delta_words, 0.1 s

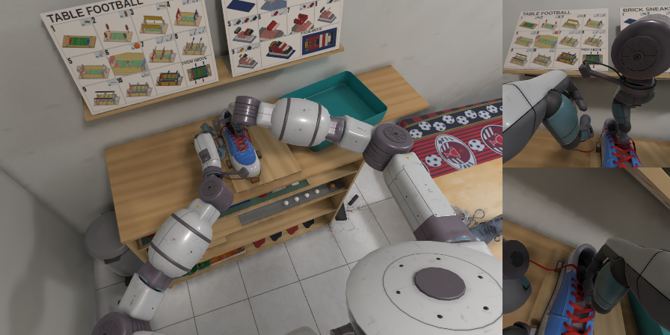R -54 947 790, -1 100 0, -14 0 99, 0, tips 24 49 133, 28 64 135, 9 54 81. L -119 861 685, 15 55 82, 60 61 -52, 1, tips 24 -42 133, 27 -74 135, 8 -54 93. Base. Camera 1826, 0 84 54, 100 0 0

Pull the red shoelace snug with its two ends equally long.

R left 2 up 6 near 2 tipaway 0t501508496i501492496m500501498 L right 0 open 1t500500500i500500500m500500500 B500500500
